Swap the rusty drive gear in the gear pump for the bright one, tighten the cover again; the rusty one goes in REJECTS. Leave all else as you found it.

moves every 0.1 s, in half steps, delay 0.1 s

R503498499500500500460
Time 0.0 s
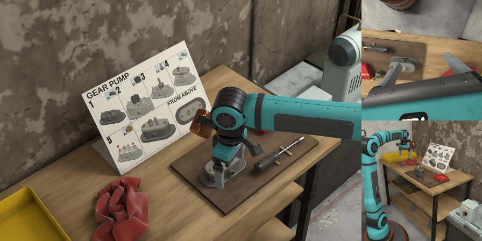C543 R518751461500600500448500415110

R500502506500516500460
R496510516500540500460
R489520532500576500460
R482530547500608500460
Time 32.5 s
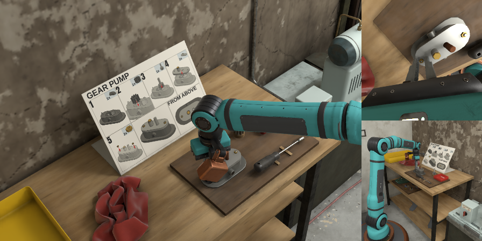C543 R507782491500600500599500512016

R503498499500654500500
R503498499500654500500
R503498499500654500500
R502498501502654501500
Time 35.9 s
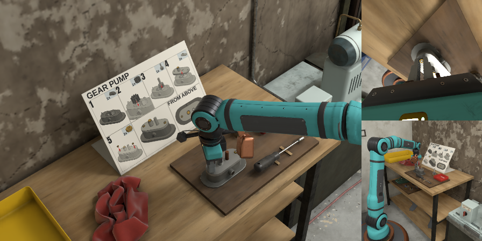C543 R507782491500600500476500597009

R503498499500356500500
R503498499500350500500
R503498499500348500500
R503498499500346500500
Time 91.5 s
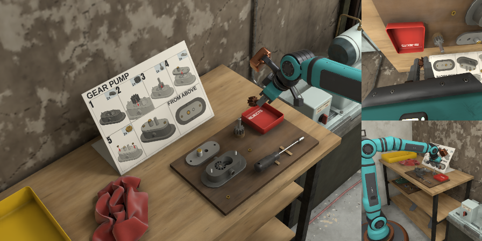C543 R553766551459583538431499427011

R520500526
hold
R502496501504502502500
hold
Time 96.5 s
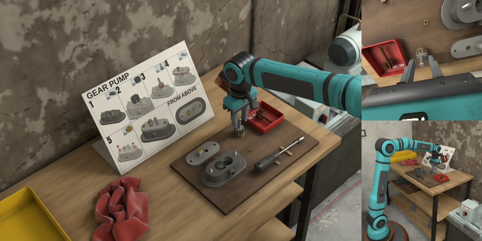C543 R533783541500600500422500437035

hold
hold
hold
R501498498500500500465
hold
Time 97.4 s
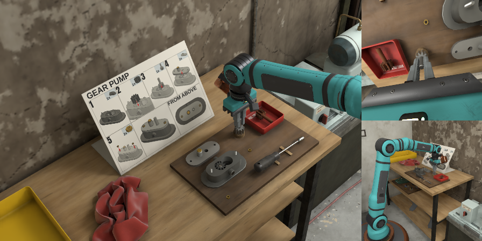C543 R533783541500600500422500437012

R502452496
R502430496
R496420479
R484418450
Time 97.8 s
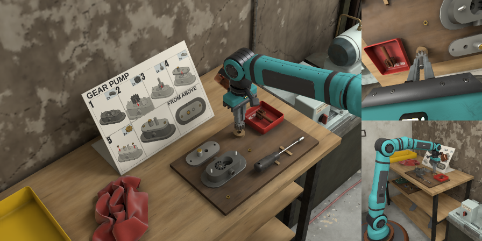C543 R533775540500600500422500437012

R472434412
R461456382
R456478367
R453492359
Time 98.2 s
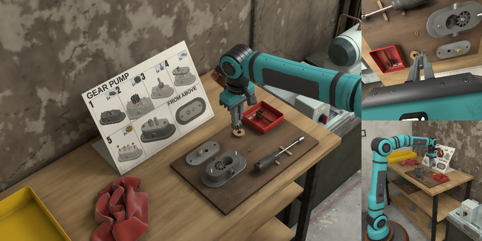C543 R528767525500600500422501437012

R456502362
R460514373
R468526400
R481540438
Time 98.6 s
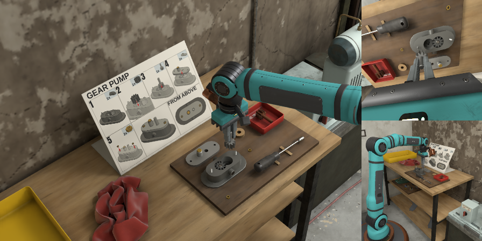C543 R521769505500600501422501437012

R491540470
R498528488
R502512496
hold
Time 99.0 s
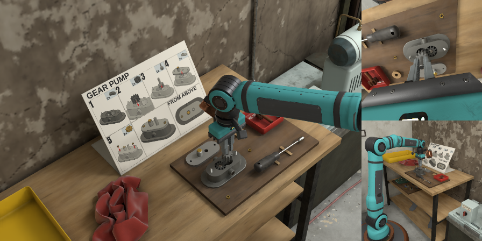C543 R520774502500600500422500437012

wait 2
R501500498
R501504498500498500500
R500508500
R502512501
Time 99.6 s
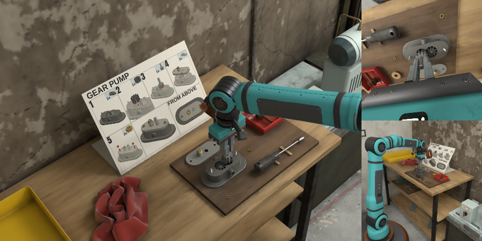C543 R520775502500600500422500437012

R502512501
R503514499
R501512498
R501514498
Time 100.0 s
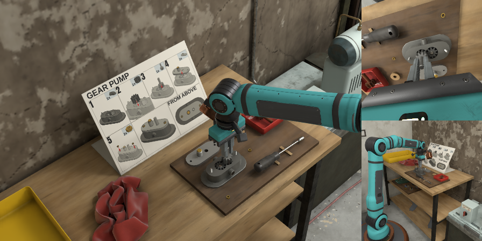C543 R520777502500600500423500436012

R501512498
R503512499
R503512499
R503512499
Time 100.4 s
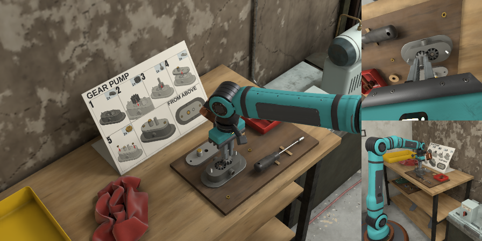C543 R520780502500600500423500436012

R503512499
hold
hold
hold
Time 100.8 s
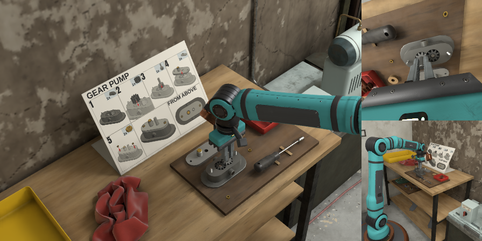C543 R520782502500600500423500436012

R501498498500500500518
hold
hold
hold
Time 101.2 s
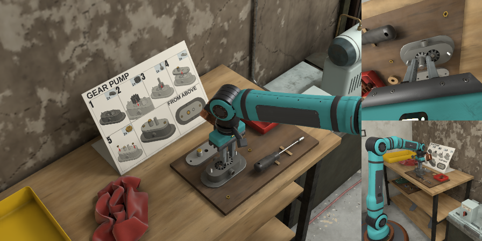C543 R520782502500600500423500436030

hold
R502482501
R502462501
R495440507500484500500
R486426513500460500500
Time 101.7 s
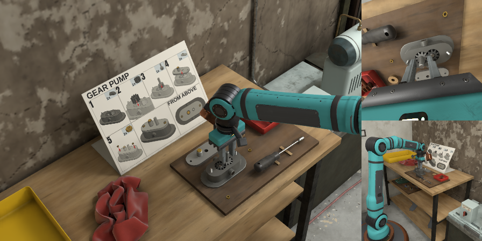C543 R520779502500600500423500436030

R469438526500426500500
R456462538500394500540
R448486545500374500540
R444498550500362500537
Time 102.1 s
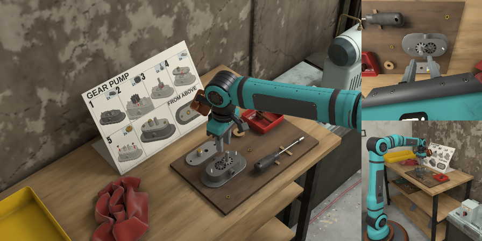C543 R515771506500600500453500412046

R441504551499358502500
R441506551499358502500
R448522545499372502500
R458544539500392500500
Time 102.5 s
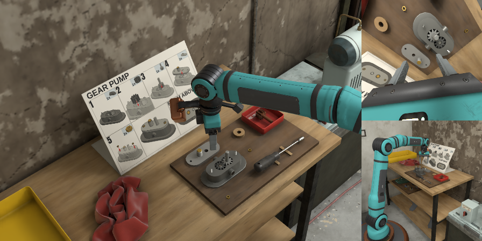C543 R506772514500600500527500404072

R471560527500426500500
R483562515500458500500
R493546506
R500524500
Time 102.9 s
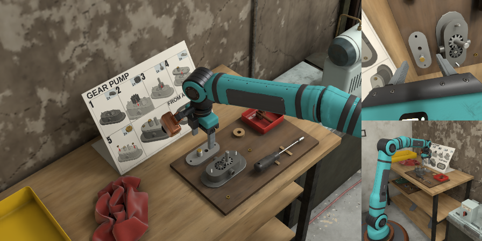C543 R501780519500600500563500422072

hold
hold
hold
R501518498
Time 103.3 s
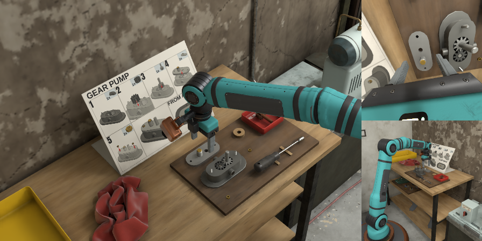C543 R501782519500600500564500423072

R500538500
R500554500
R500558500
R503548499
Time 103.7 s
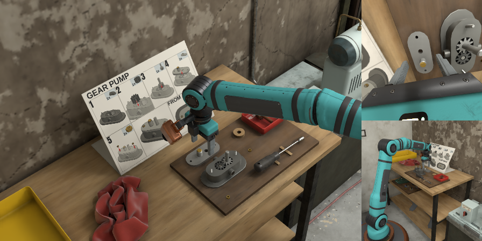C543 R501788519500600500564500423072

R503538499
R503522499
hold
hold
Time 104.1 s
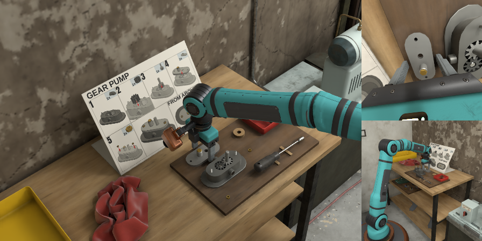C543 R501794519500600500564500423072

hold
R501498498
hold
R501498498502500501468
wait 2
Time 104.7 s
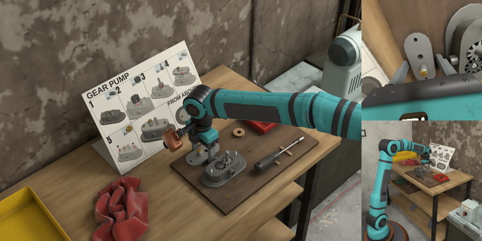C543 R501795519500600500564500423060

hold
R500486500
R500468500
R500438500
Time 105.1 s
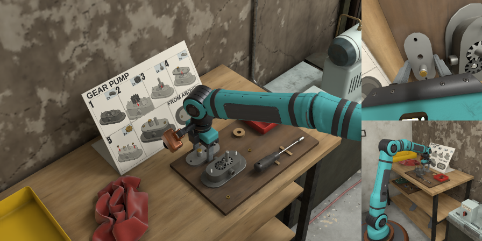C543 R501794519500600500564500423058

R503406499
R507384494
R515374485
R533390464
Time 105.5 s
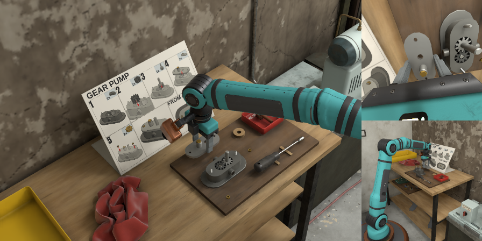C543 R501779518500600501564500423058

R554426438
R568464420
R573490416
R565500423
